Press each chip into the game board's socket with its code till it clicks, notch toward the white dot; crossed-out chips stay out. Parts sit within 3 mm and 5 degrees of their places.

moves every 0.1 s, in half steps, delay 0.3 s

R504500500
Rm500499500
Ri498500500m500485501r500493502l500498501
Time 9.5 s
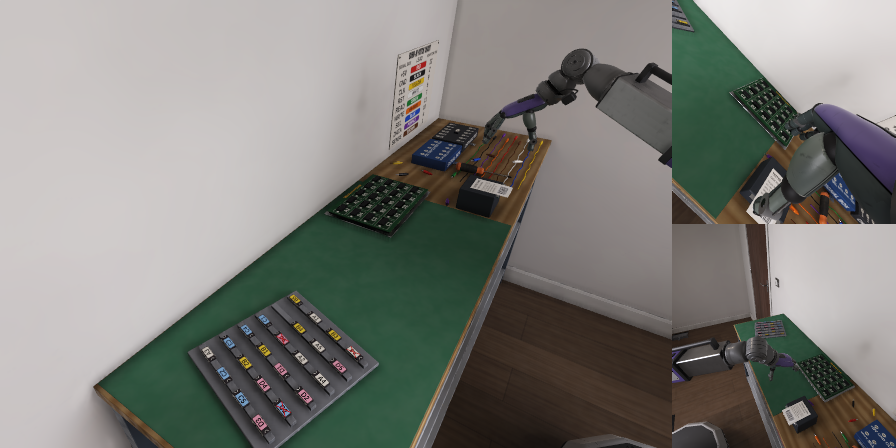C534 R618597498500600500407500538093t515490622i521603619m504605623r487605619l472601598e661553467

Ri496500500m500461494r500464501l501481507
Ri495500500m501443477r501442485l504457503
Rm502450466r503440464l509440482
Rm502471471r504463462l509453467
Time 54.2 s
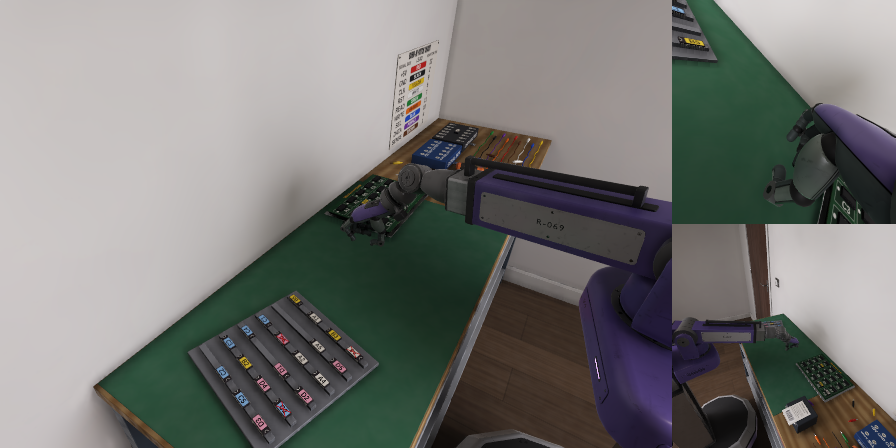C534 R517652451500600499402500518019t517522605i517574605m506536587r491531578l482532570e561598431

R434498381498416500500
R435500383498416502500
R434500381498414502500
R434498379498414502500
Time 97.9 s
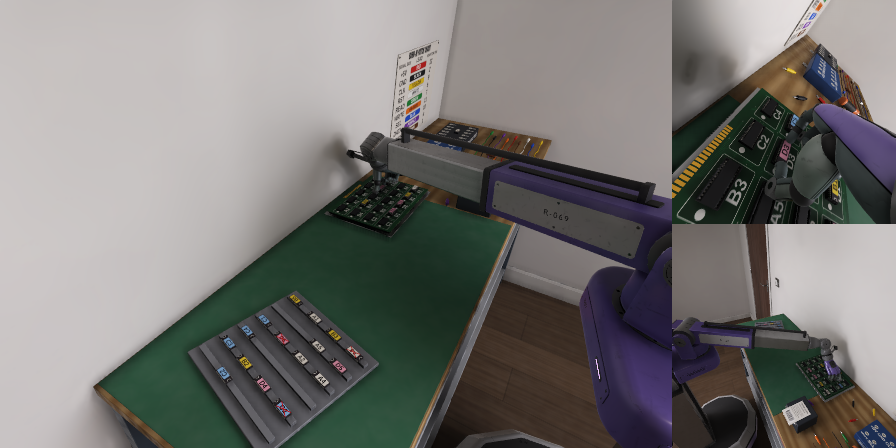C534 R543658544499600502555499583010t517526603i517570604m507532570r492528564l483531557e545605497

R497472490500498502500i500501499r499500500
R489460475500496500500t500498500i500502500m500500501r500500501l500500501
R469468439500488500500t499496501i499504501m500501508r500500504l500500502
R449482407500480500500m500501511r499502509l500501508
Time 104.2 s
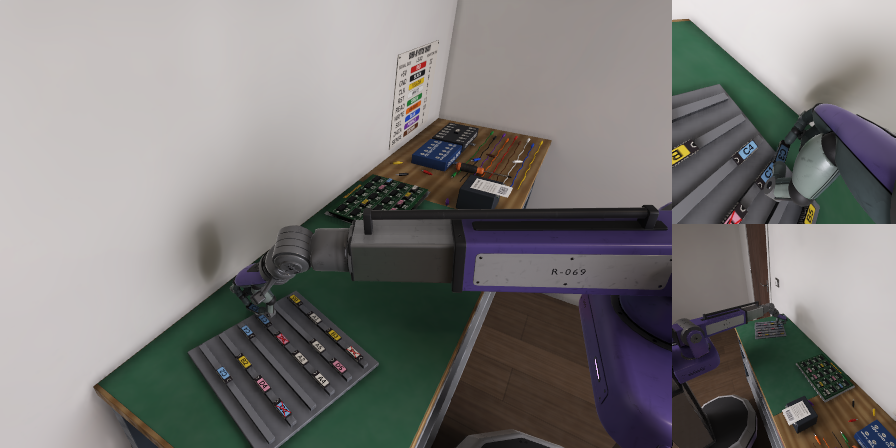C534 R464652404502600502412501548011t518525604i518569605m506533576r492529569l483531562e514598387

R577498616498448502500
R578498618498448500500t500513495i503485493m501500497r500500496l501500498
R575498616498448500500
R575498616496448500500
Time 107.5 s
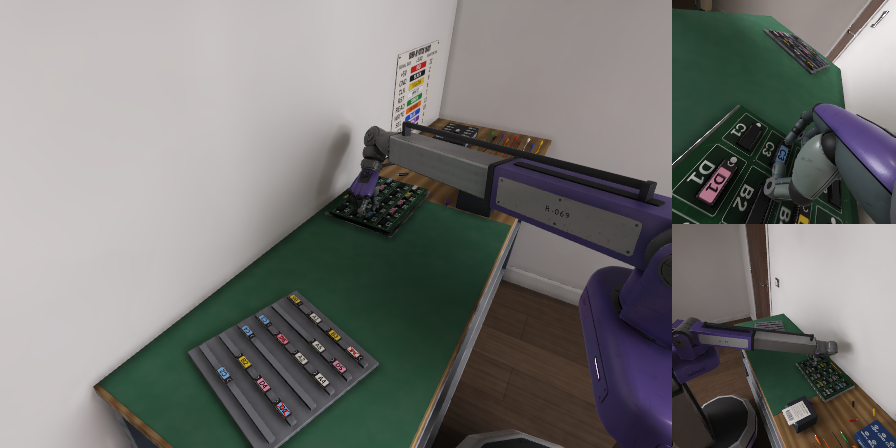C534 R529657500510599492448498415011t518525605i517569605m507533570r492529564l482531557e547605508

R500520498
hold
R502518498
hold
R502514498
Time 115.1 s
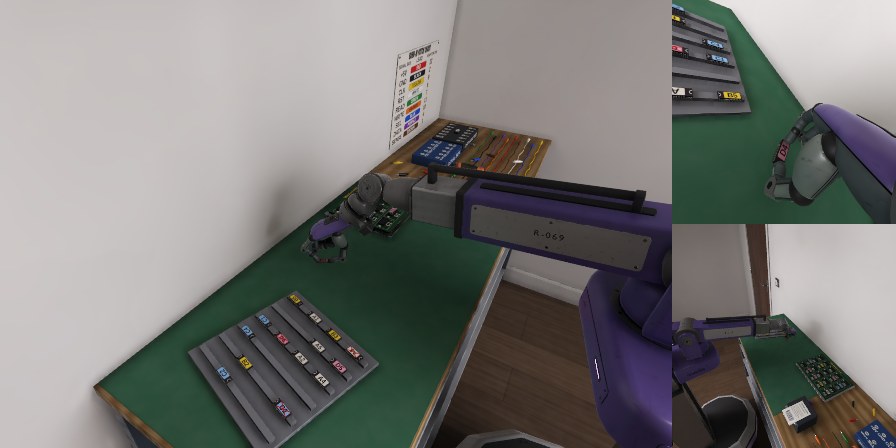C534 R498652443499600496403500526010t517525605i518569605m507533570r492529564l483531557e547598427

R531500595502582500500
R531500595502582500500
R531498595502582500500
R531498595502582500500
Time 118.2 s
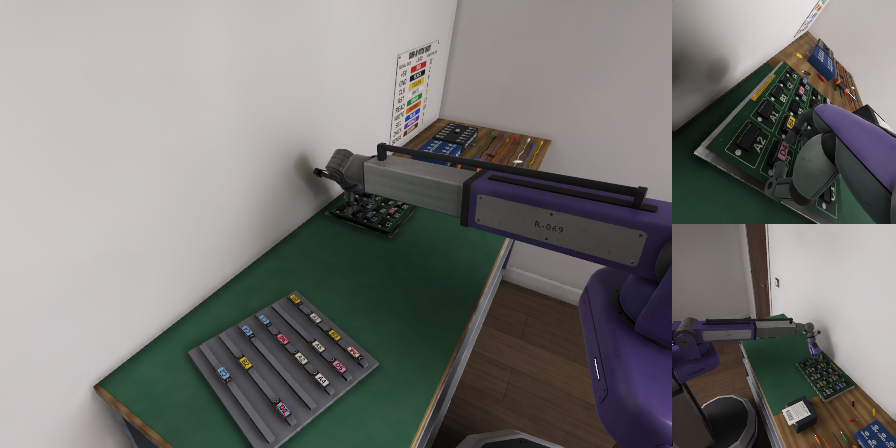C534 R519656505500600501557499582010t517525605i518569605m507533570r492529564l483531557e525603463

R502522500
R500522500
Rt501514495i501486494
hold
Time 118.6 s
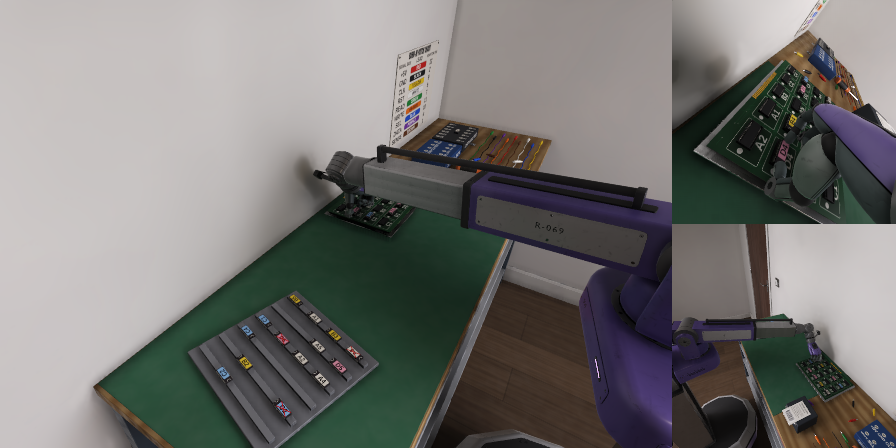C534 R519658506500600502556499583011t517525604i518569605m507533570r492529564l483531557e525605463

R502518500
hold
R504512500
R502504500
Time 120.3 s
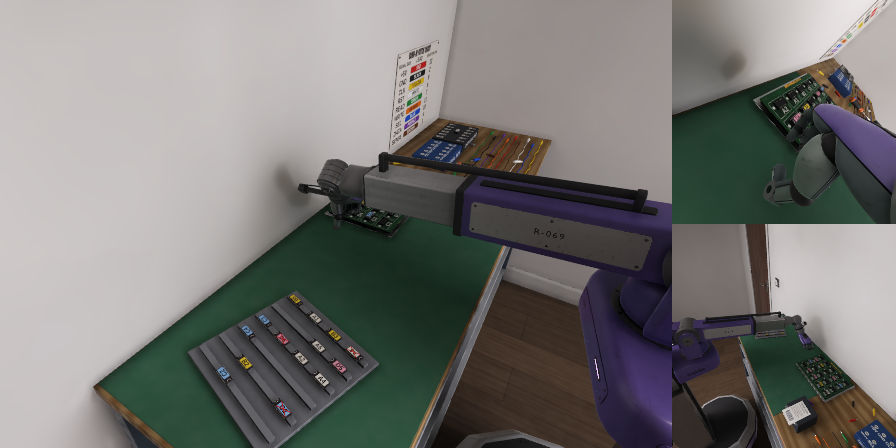C534 R504652476502600501524498597018t517522604i517574605m506536583r491530573l482531565e521599431

R444498381498460498500r500500502l500501504
R444500381498460498500
R444500379498458500500l500500503
R444498381500458500500
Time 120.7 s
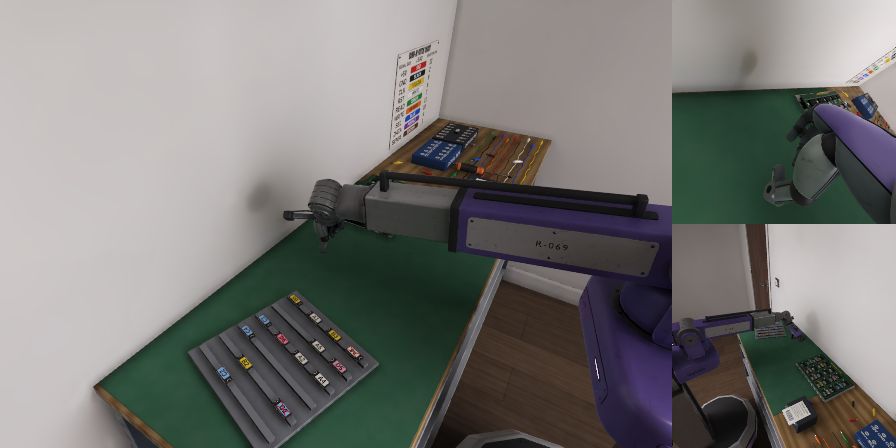C534 R492651451503600501495499600018t517522604i517574605m507536586r491531577l482532567e518598410

R444498381500458500500
R444500379498458498500
R444500379498458498500
R447504387498460500500
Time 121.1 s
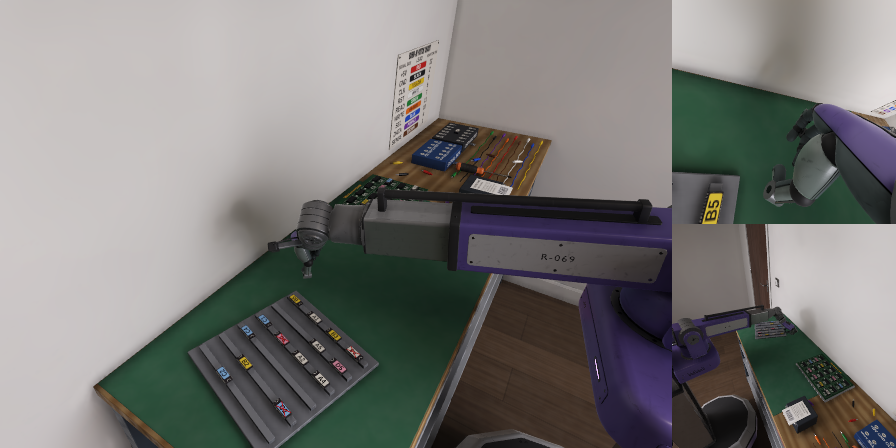C534 R480651427503600502466499594018t517522604i517574605m507536586r492531578l482532570e515598392

R452512399498464500500
R465520425498474500500
R482524462
R495518491498496500500
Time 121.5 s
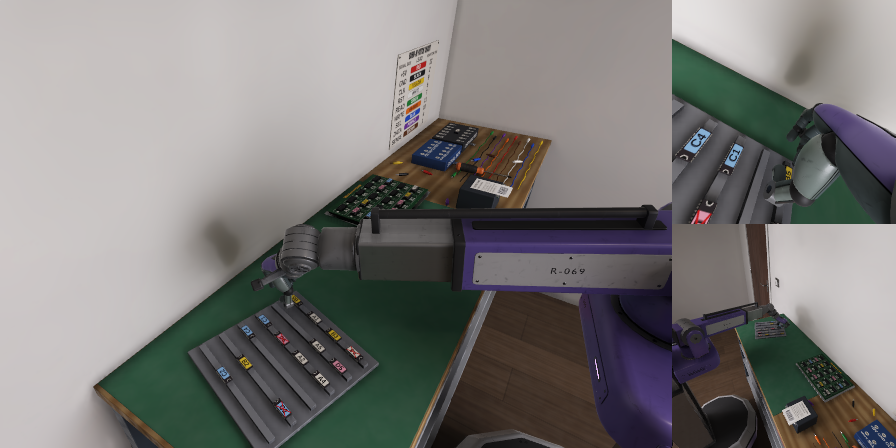C534 R469652403504600503441500581018t517522604i517574605m507536586r492531578l482532570e510599376

hold
hold
hold
hold
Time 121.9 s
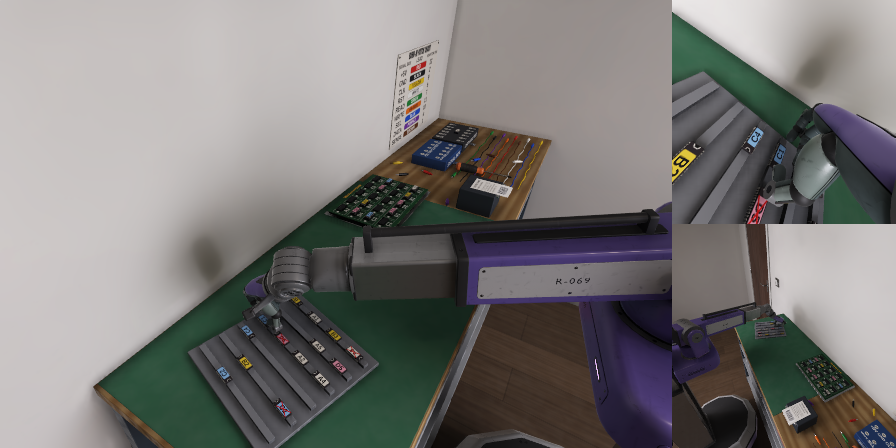C534 R465656396504600503434500575018t517522604i517574605m507536586r492531578l482532570e509602373

hold
R502498504
hold
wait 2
R502506502
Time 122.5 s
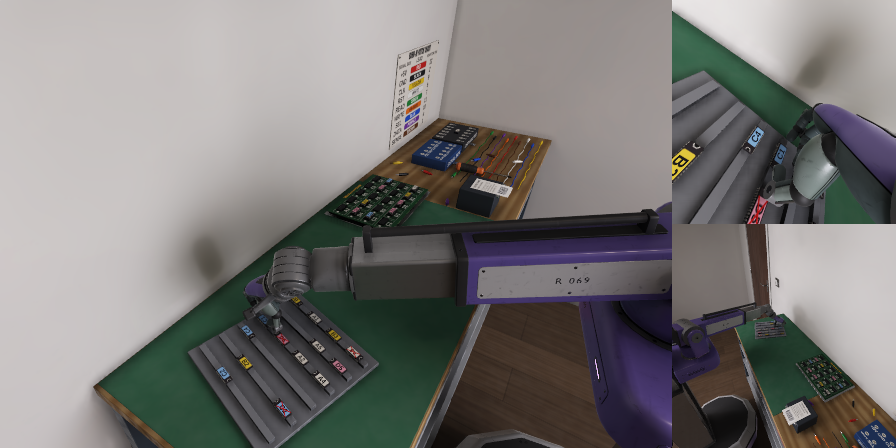C534 R465656396504600503434501575018t517522604i517574605m507536586r492531578l482532570e509602374

R502512502
R502514502
R502510502t500502500i500498500
Rt500505500i500495500
hold
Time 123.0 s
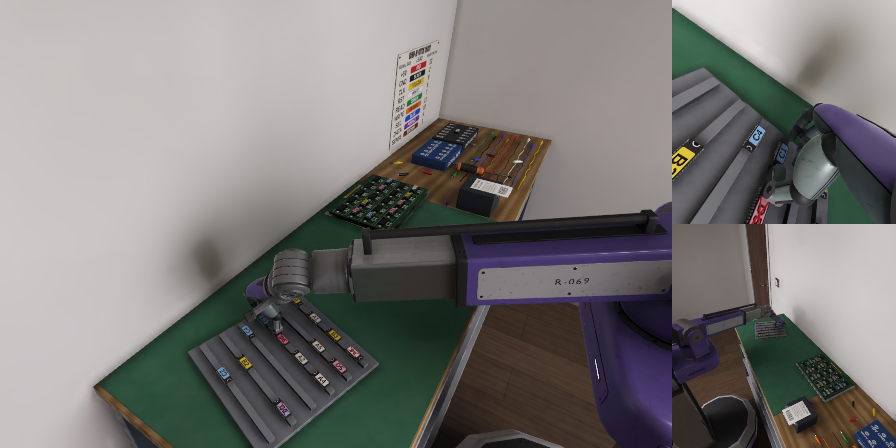C534 R465659396504600503434501575018t517522604i517574605m507536586r492531578l482532570e509604374

R504500500t501503499i501495500
Rt500500499i500498499
Rt500502498i500496498m500499498r500499497l501500498
Rt500503499m500499496r500499496l501500497
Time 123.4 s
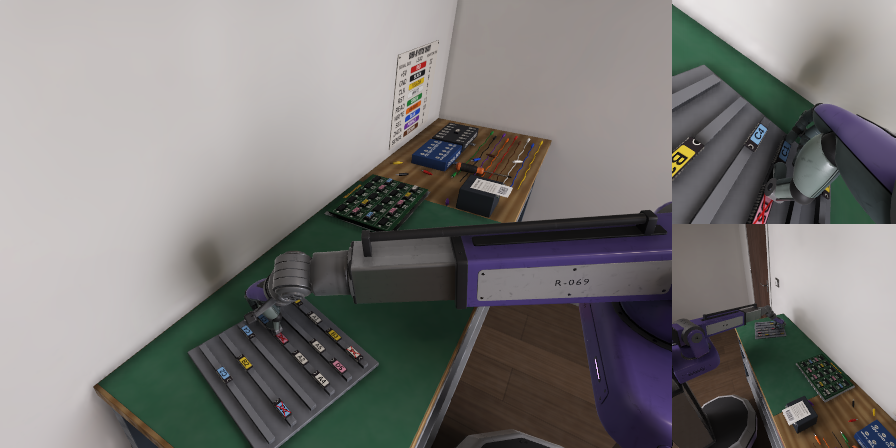C534 R465659396504600503434500575014t517525605i517571605m507536586r492531578l482532570e509604374

R502490502t501504499i501496499m500499496r500499496
R502480504i501495499m500499497r500499496l501500498
R507466509500504502500t501505499i501495499m500499497r500499496l501500498
R516460520500508502500t500506498i501494498m500499497l501499497
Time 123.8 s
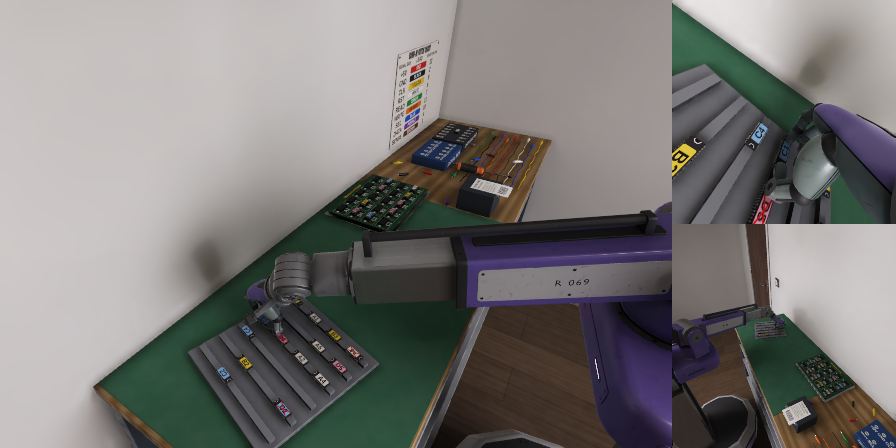C534 R465659396504600503434501575012t517525604i517569604m507535583r492530575l482532568e509604374

R540468552500520502500t500507498i501493498m500499497r500500497
R564480585498532502500t500508497i501492497m500499497r500500497l501500498
R576492602498538502500i501491496m500499497r500500497l501500498
R580496606500540502500t500509497i501490496r500500496
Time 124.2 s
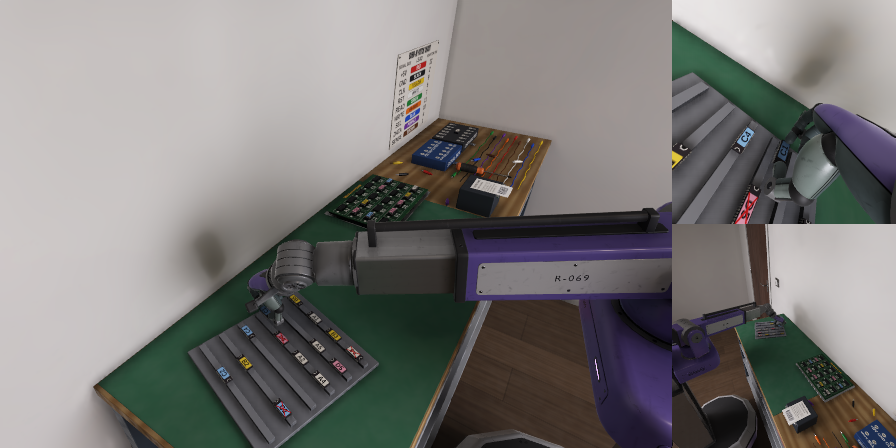C534 R469652401503600503439500580011t518525604i518569605m507534579r492530572l483531564e512599377

R580500606500540502500
R583500609500540502500t500511496i502489495m500500498r500500496l501500499
R581498610500540502500
R580498608500542502500t500512495i502487494m500500497r499500496l501500498
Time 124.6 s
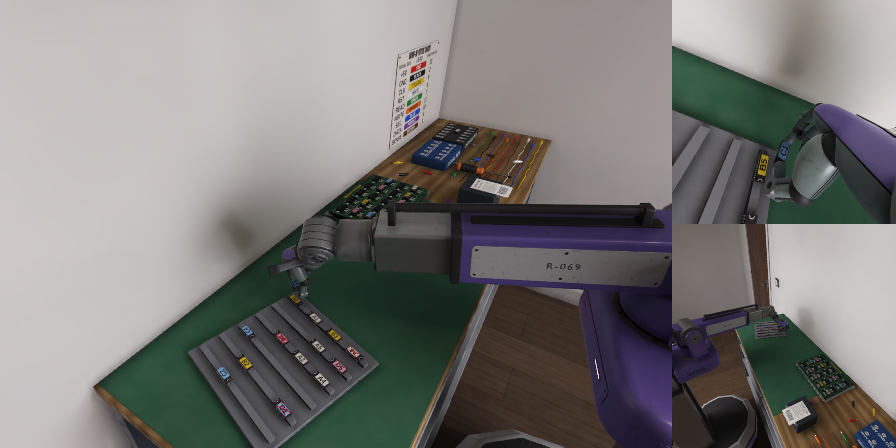C534 R484651421502600501463500593011t518525605i517569605m507533577r492530569l483531562e522598390

R582500608500542502500
R582500608502540502500t500513495i502486493m500500497r499500497l501500498
R582500608502540502500
R578498606502540502500t500514495i503485493m500499498r500500497
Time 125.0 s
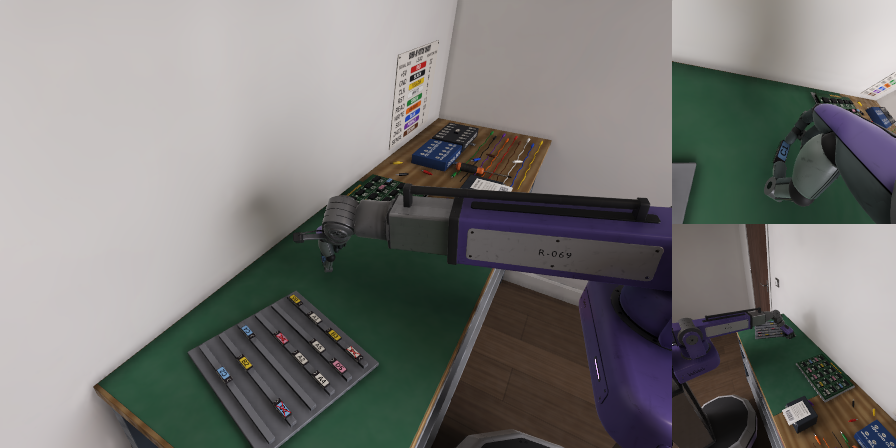C534 R501651443499600499491500600011t518525605i517569605m507533574r492529566l483531559e530598406

R580498606502542502500
R580498608502542504500
R580500608502542502500
R578500606502540502500
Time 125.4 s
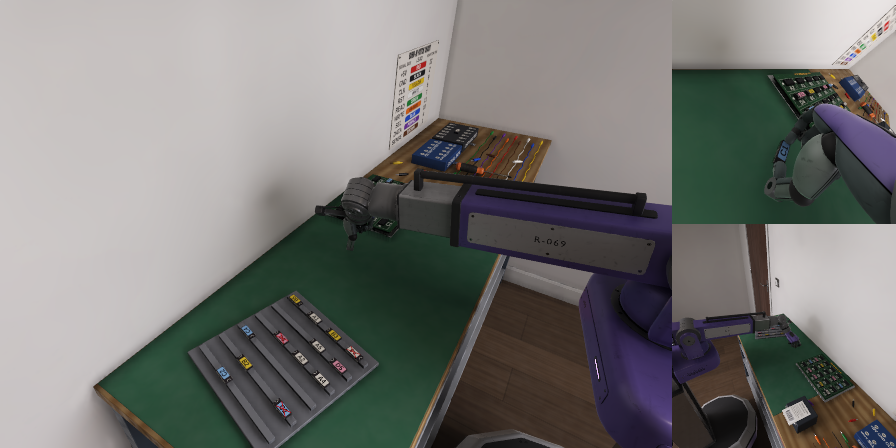C534 R517651464498600500519500598010t517525605i518569605m507532571r492529564l483531558e538598423

R573502598504538502500t501514494m500500499l501500500
R564506585504532502500
R545512557502522500500
R523516530502512500500
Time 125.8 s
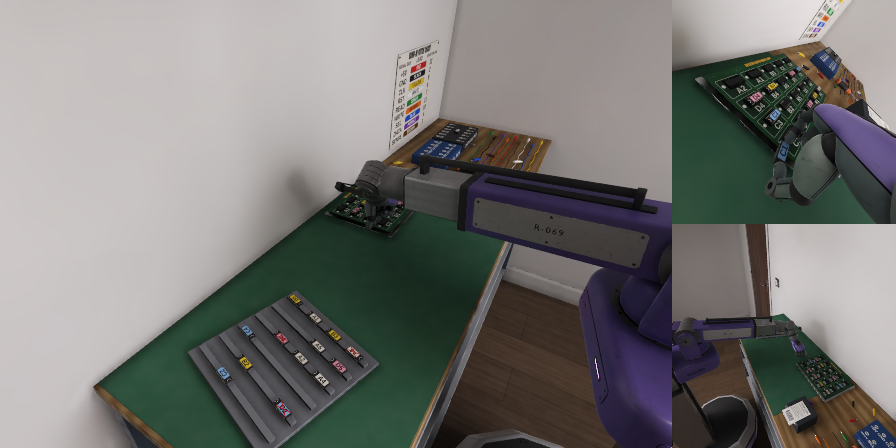C534 R533652485496600502546500589010t517525605i518569605m507532571r492529564l483531557e545598441

R507512507
R500508502
R500504500
hold
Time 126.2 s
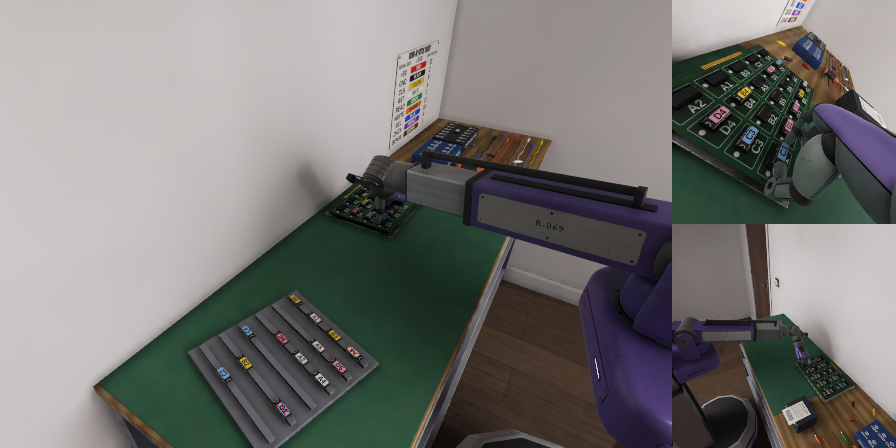C534 R539654493495600504555499584010t517525605i518569605m507532570r492529564l483531557e547601448

hold
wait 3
R500500496
hold
hold
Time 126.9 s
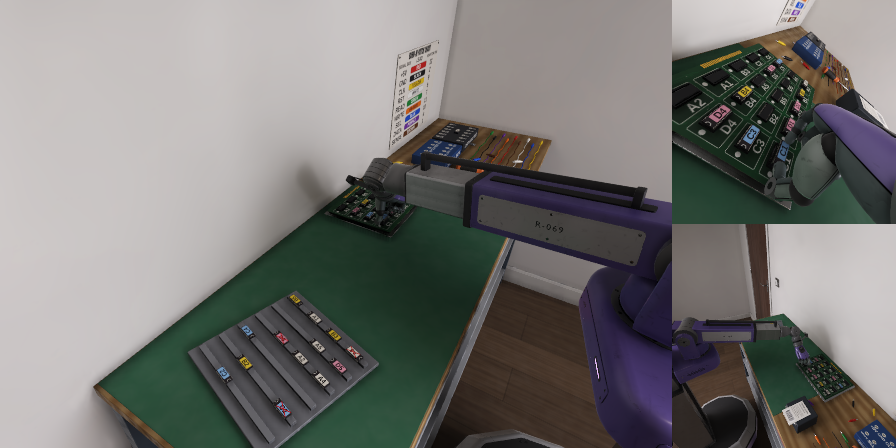C534 R539655493496600504555499584010t517525605i518569605m507532570r492529564l483531557e547602448

R502498500
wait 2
R502500502500502502500
R504502502503502506500
R504504502502502504500
R502506500
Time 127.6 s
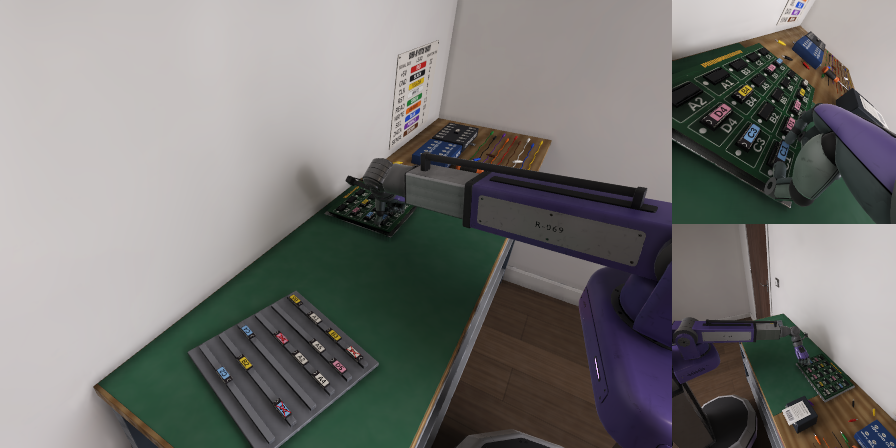C534 R539655493496600504555499584010t517525605i518569605m507532570r492529564l483531557e547602448

R500510500
R500514500
R502516500
R502522500
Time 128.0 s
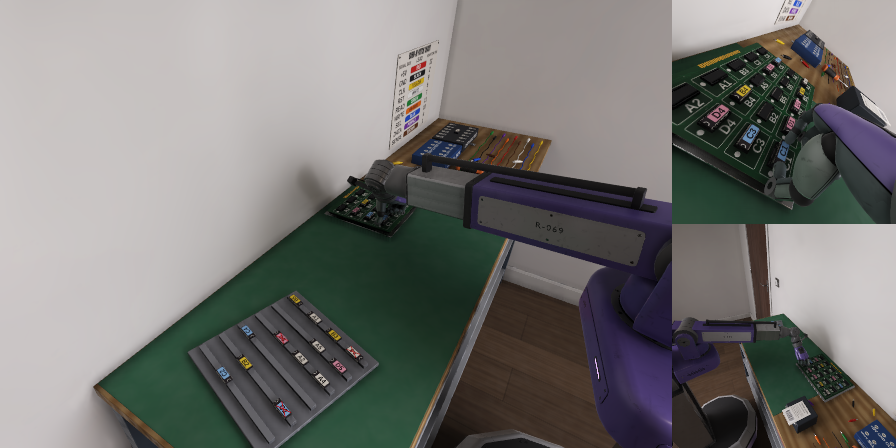C534 R539657493494600505556499583010t517525605i518569605m507532570r492529564l483531557e548603448

hold
hold
hold
R502510502
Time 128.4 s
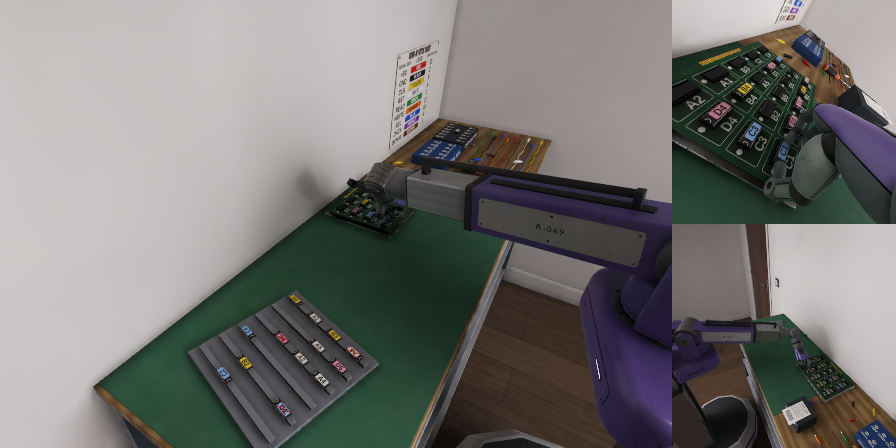C534 R539658493494600506556498583011t518525604i518569604m507532570r492529564l483531557e547604447

R502500502t500511497i501489496
R502494502t500504499i500496499r500500499l501500500
R500486500t500500499i500501500r500500501l500500501
R497474490500498500500t500499499r499500500l500500501
R487464475500492500500t500498500i500502500m500500501r500500501
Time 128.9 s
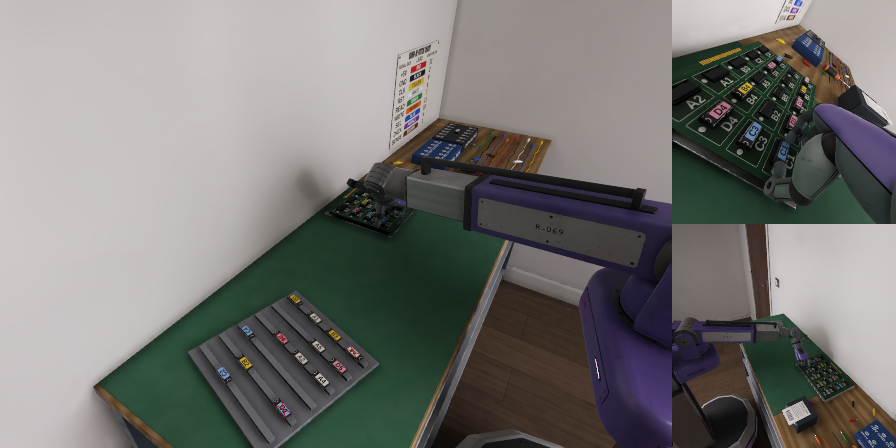C534 R539658493494600505556499583011t518525605i518569605m507532570r492529564l483531557e548604447

R466472443498482500500t499496501i499504500m500501508r499501505l500500506
R444484412498474498500m500502509r500501506l500500505
R434494393498468498500i499503500m500502509l500501509
R431498389498466498500m499503508r500501503
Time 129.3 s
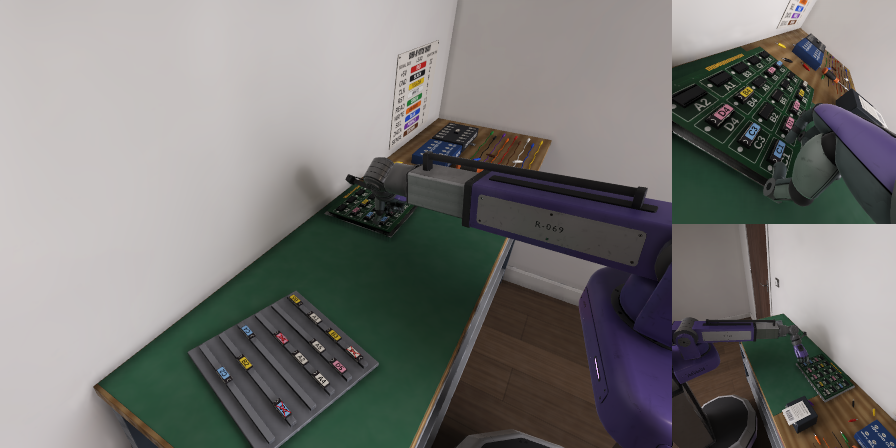C534 R536652488494600505551499586014t517523604i518571604m507532573r492529566l482530559e546599442

R431500391498466498500i500501501m499502507r499501503l500502505
R431500391498466496500r499501503l500502504
R431498391498466496500r499501503l501501502
R429498389498466498500m500501501l501501502
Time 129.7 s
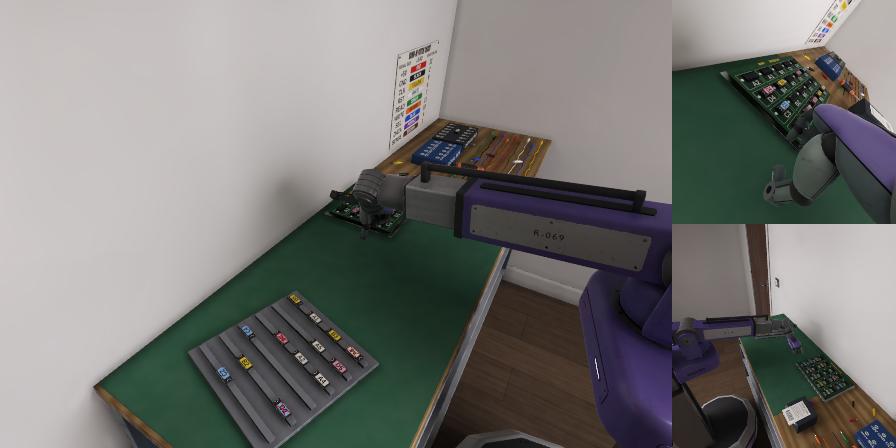C534 R521652466495600502530499596018t517521605i517574605m506535584r492531573l482531567e540598423

R429498389498466498500m500501501r500500502
R431500391498466498500l501500502
R431500391500464498500
R431500389500464498500r500500501
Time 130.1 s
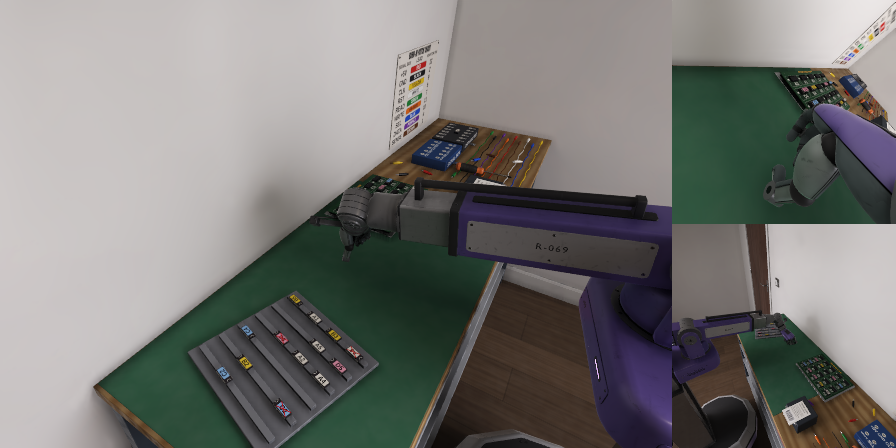C534 R507652443497600501506499600019t517521605i517574605m506536586r491532576l481532569e533598405

R431498389498466496500
R429498389498466496500
R429498391500466498500
R429498389500466498500
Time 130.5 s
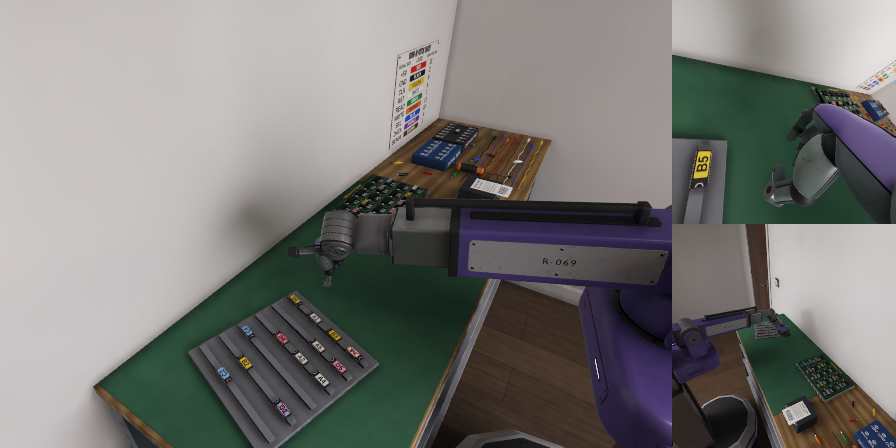C534 R492652421500600501482499598019t517521605i517574605m506536586r491532578l482532571e525598388

R429498389500466498500
R431500391498466498500
R431500391500466498500
R432500393500466498500
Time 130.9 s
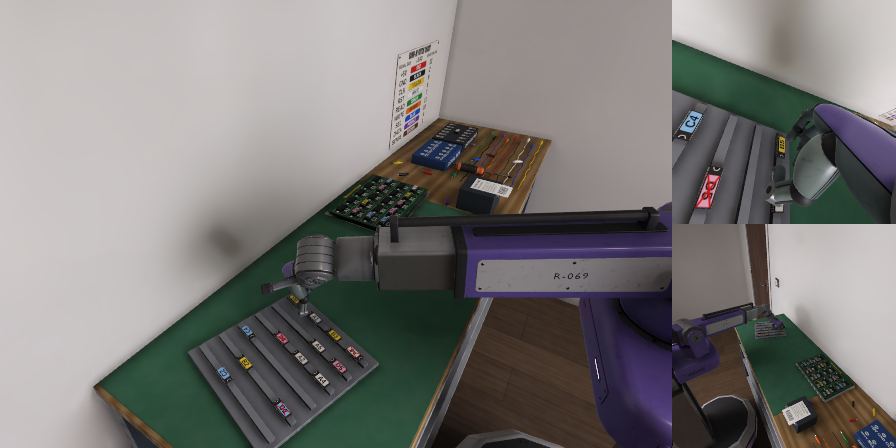C534 R477651398502600502459499591019t517521605i517574605m506536586r491532578l482532571e516598371

R437508400500468498500
R448518415500472498500
R468522449500484500500
R488520481
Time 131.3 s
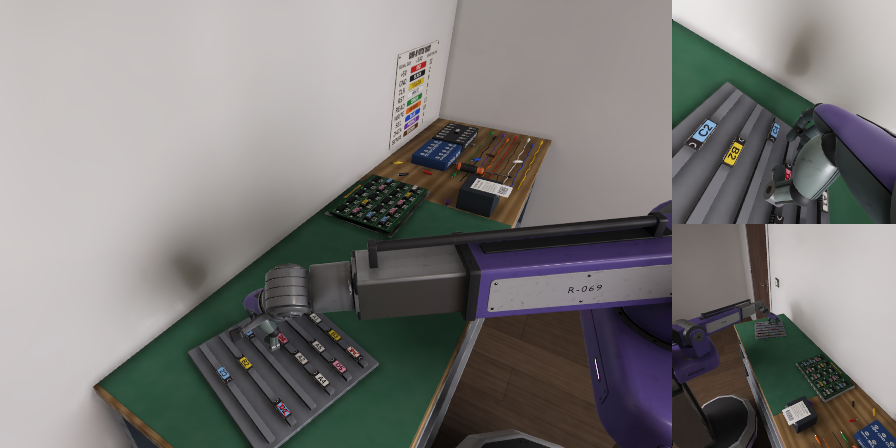C534 R463652377504600503439500579019t517521605i517574605m506536586r491532578l482532571e506599356

R500512498498498502500
R502504502
hold
hold
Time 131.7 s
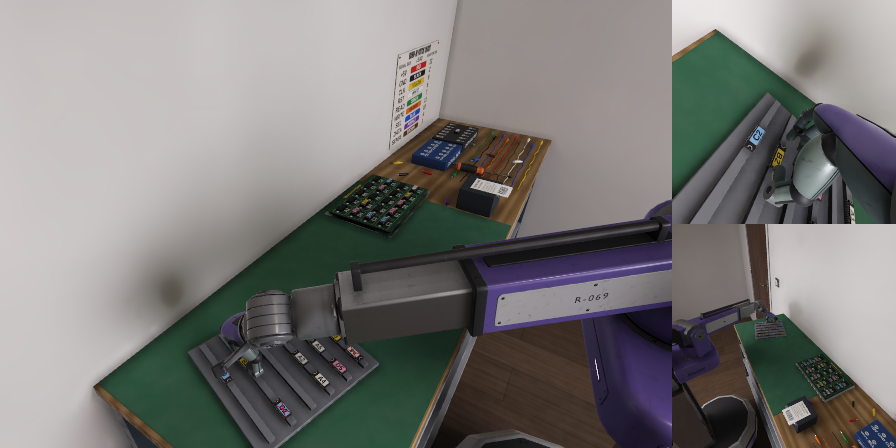C534 R459656370504600504433500575019t517521605i517574605m506536586r491532578l482532571e503602351

hold
hold
R502498504
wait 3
R502502502
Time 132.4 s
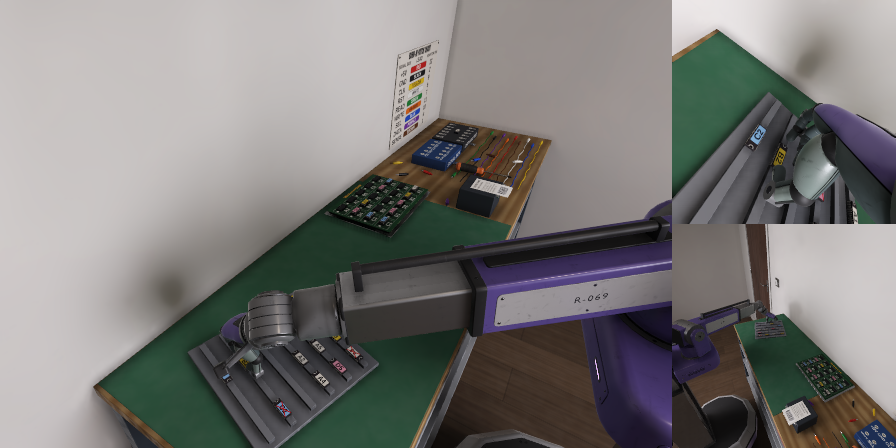C534 R459657370504600503433500574019t517521605i517574605m506536586r491532578l482532571e504603352

R504508502
R504512502
R502510502t500502500i500498500
Rt500505499i500495500
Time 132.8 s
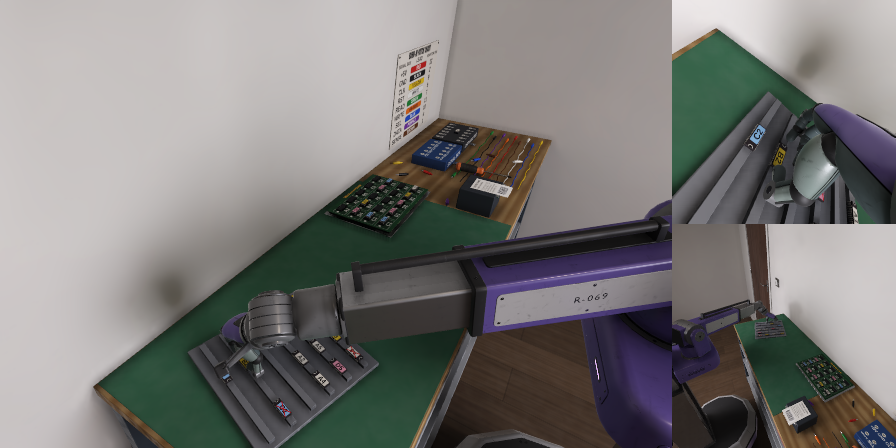C534 R459658370504600503433500574019t517521605i517574605m506536586r491532578l482532571e504603352

Ri500495500
R502498500i500495500
Rt500500499i500497499
Rt501503499i501495498m500499498r500499497l501500498
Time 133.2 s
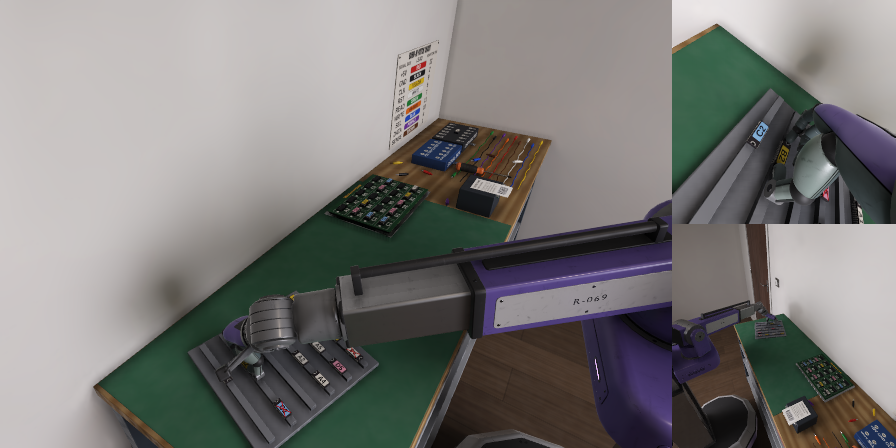C534 R459659370504600504433500574014t517524604i517571606m506536586r491532578l482532571e504605352

R502498502i501496498m500498496r500499496l501500497
R502490502t501505499i501495498r500499496
R502480502i500495499m500499496r500499496l501500497
R505468509500496500500t500506498i501494498m500499497r500499496l501500497
R511462523498486500500i501493498m500499497r500499496l501500497
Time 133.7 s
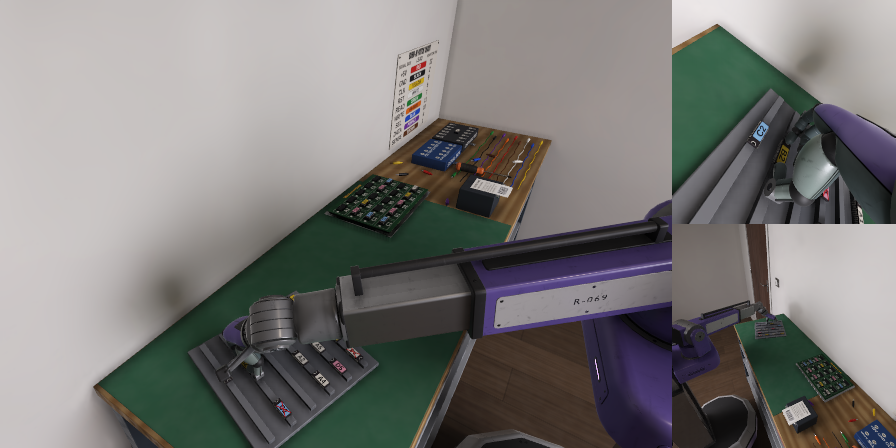C534 R459659370504600504433500574012t517525604i518569605m506535584r491531576l482532568e504604352

R525468558498464500500t500507498i502492497m500499497r500499496
R538480592496444502500t500508497i501491496m501499497l502500498
R549492615496432502500
R550496621496428504500t500509496i501489495m500500497r500500497l501500498
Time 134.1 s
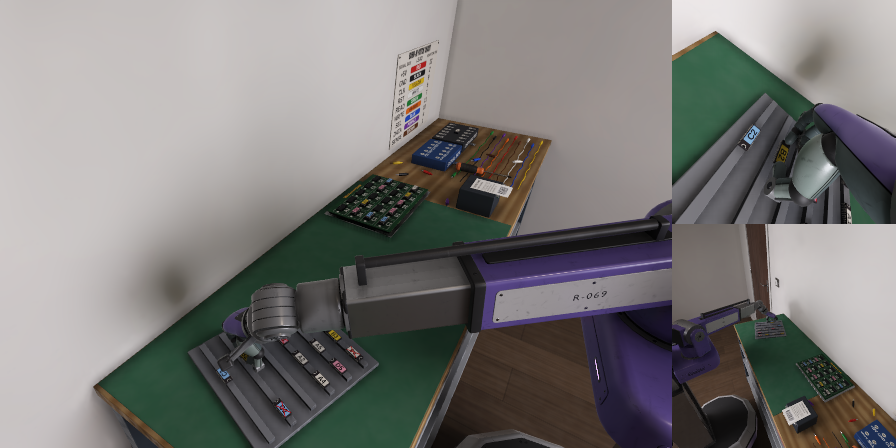C534 R460653373503600503428500569011t518525604i518569605m506534580r492530571l482531565e508599359

R550498621496426504500
R548498619496426502500t500511496i502488495m500500497r500500497l501500498
R548498619494426501500i502487494r500500497
R547498617494428501500t500512496m500499498r500500497l501500498
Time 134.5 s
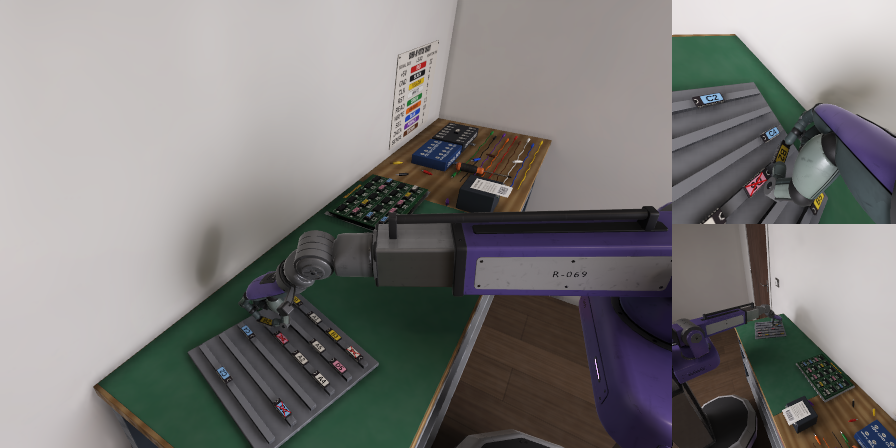C534 R470652396501600501404500529011t518525604i517569605m507533576r492529569l482531562e523598389

R547498617496428500500t500513495i503486493m500500498r499500497
R545498616496426498500
R545498616496426498500t500514494i503485493m500500498r500500497l501500499
R545500616496426496500
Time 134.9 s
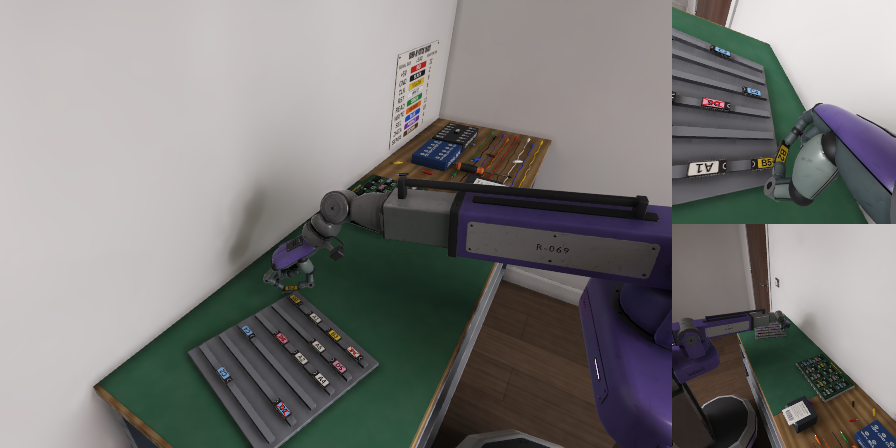C534 R480652420500600498402499478011t518525605i517569605m507533574r492529566l482531560e528598422

R544500608496432496500
R537502595498440496500i502485492m500500498l501500499
R525506564500458496500
R514508533500478496500
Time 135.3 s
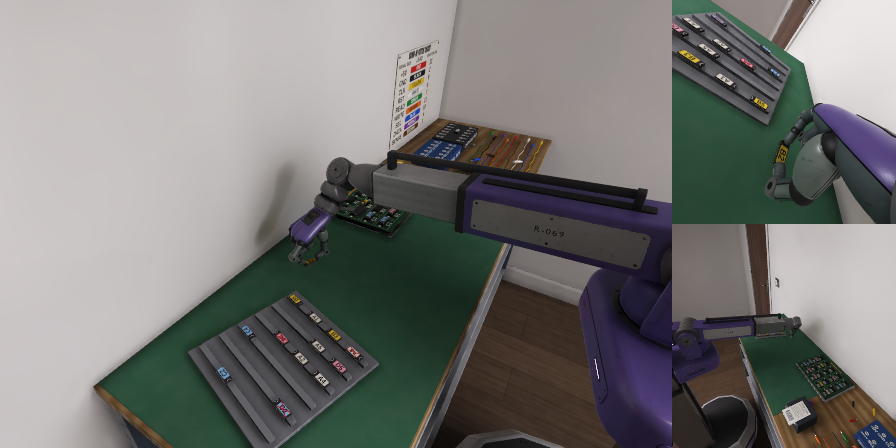C534 R489652443502600496426498433011t517525605i518569606m507533572r492529564l482531558e525599454

R507504509500492496500
hold
hold
hold
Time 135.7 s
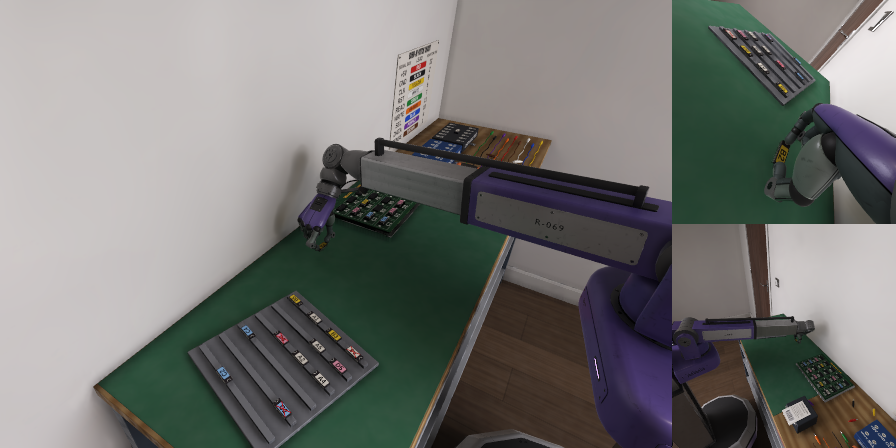C534 R494653455504600495445498417011t517525605i517569606m507533570r493529563l482531557e523601465

hold
hold
R500500498
hold
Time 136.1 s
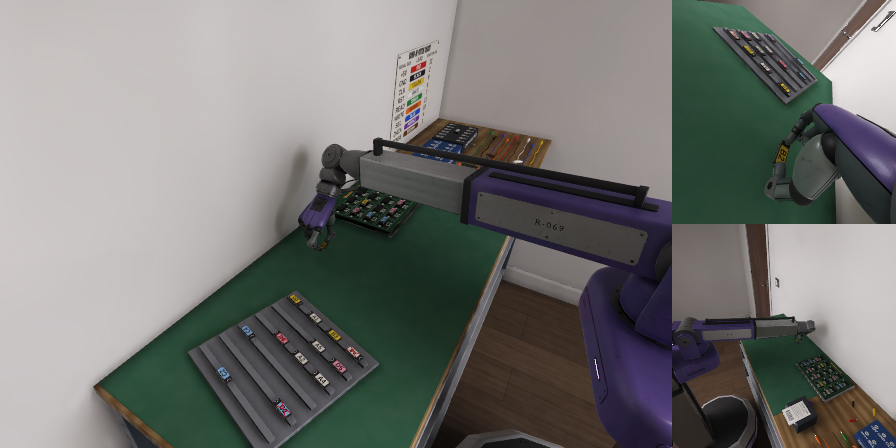C534 R494653455505600495445499417011t517525605i517569606m507533570r493529563l482531557e522601465

R502498498
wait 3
B499497500
B497489500
B495478500
B492466500
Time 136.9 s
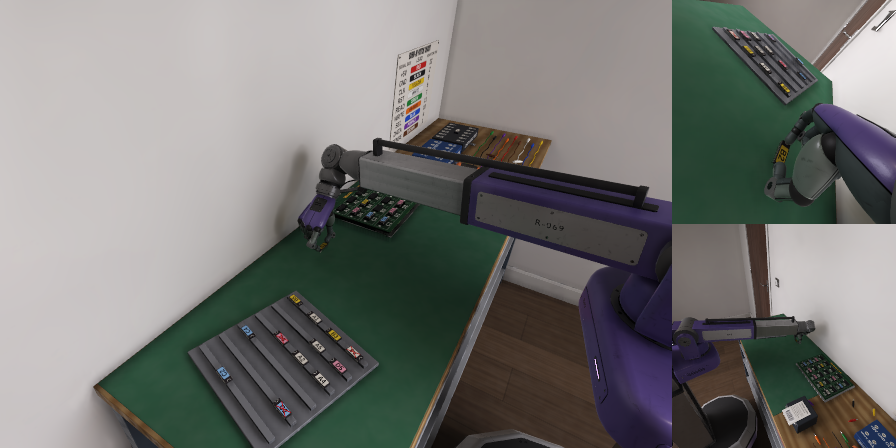C534 R494653454505600495445499417011t517525605i517569606m507533570r493529563l482531557e522601465

B489454500
B486445500
B485439500
B484436500
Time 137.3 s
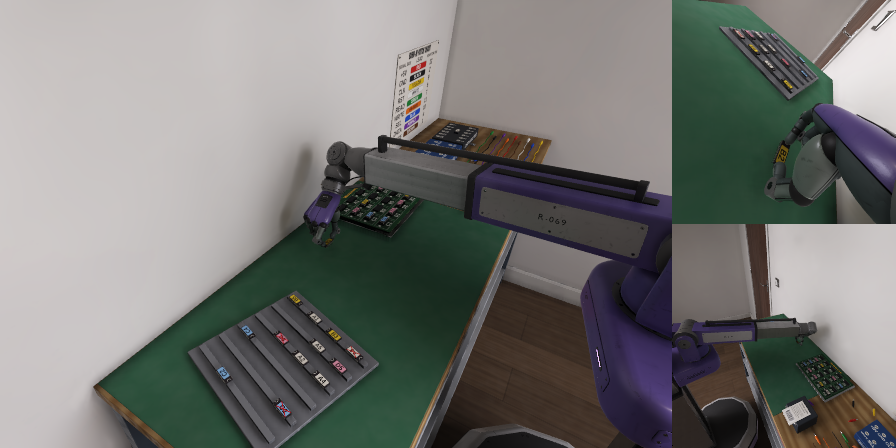C534 R500653463505600496445499417011t517525605i517569606m507533570r493529563l482531557e530601476

B483434500
B483434499
R502498500 B485438499
B486443500
